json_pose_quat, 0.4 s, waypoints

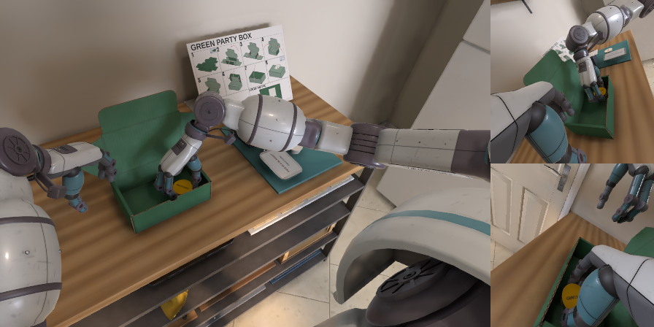R 635 167 911, -6 -3 -100, -1 100 -2, 45, tips 22 19 153, 30 84 155, 6 86 154. L 626 384 1047, 5 -7 -100, -57 81 -9, 71, tips 21 -12 153, 30 -104 154, 5 -104 154. Base. Camera 64 425 1650, 54 -46 -71, -57 -82 9
{"right": {"position": [0.635, 0.167, 0.911], "rotation": [0.032, 0.004, -0.999, 0.012], "gripper": 0.045, "thumb": [0.022, 0.019, 0.153], "index": [0.030, 0.084, 0.155], "middle": [0.006, 0.086, 0.154]}, "left": {"position": [0.626, 0.384, 1.047], "rotation": [0.012, -0.302, 0.952, -0.043], "gripper": 0.071, "thumb": [0.021, -0.012, 0.153], "index": [0.030, -0.104, 0.154], "middle": [0.005, -0.104, 0.154]}, "base": [0.000, 0.000, 0.000]}

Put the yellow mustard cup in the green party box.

{"right": {"position": [0.634, 0.166, 0.886], "rotation": [0.031, 0.004, -0.999, 0.012], "gripper": 0.031, "thumb": [0.022, 0.031, 0.152], "index": [0.030, 0.077, 0.153], "middle": [0.005, 0.081, 0.154]}, "left": {"gripper": 0.072}}
